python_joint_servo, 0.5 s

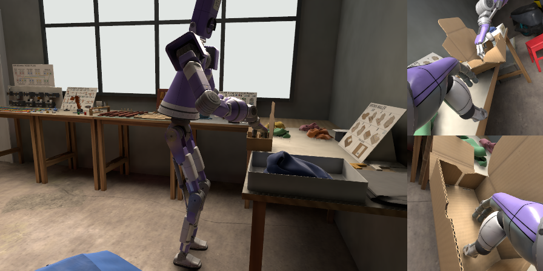R joints 41 35 -63 99 34 -47 6, 406 -48 817, 6 -4 -100, 63 77 1, 62, tips 15 8 124, 24 86 125, 6 85 126, -10 40 66. L joints 7 45 -11 85 111 -55 -91, 367 242 835, 19 -38 -90, -41 80 -43, 60, tips 15 -9 124, 24 -84 125, 6 -84 125, -10 -40 66. Torso joints 522. Base. Camera 415 -1579 1165, -21 96 -20, 98 22 2
right.servo_j([0.710, 0.615, -1.107, 1.731, 0.590, -0.813, 0.111])
right.gripper.move(0.062)
right.move_thumb(0.015, 0.008, 0.124)
right.move_index(0.024, 0.086, 0.125)
right.move_middle(0.006, 0.085, 0.126)
right.move_ring(-0.010, 0.040, 0.066)
left.servo_j([0.120, 0.777, -0.197, 1.475, 1.946, -0.960, -1.589])
left.gripper.move(0.060)
left.move_thumb(0.015, -0.009, 0.124)
left.move_index(0.024, -0.084, 0.125)
left.move_middle(0.006, -0.084, 0.125)
left.move_ring(-0.010, -0.040, 0.066)
torso.move(0.522)
base.move(0.000, 0.000, 0.000)

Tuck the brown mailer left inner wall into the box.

right.servo_j([0.697, 0.608, -1.111, 1.706, 0.575, -0.792, 0.110])
right.gripper.move(0.045)
right.move_thumb(0.020, 0.020, 0.123)
right.move_index(0.023, 0.081, 0.126)
right.move_middle(0.006, 0.085, 0.125)
left.servo_j([0.168, 0.689, -0.165, 1.392, 2.058, -1.094, -1.723])
left.move_middle(0.006, -0.085, 0.125)
